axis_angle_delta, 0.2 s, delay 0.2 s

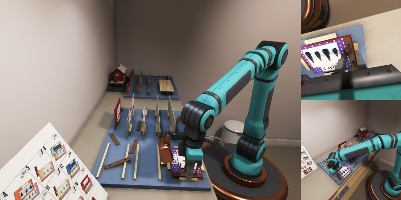R 458 -535 41, 0 0 -100, 100 -9 0, 28. Base. Camera 969 -741 532, -92 10 -38, 9 99 5

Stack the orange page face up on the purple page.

position: -4.5 0.2 5.0; rotation: -0.03 0.01 1.00 9.2; gripper: 2.4
base: 0.0 0.0 0.0
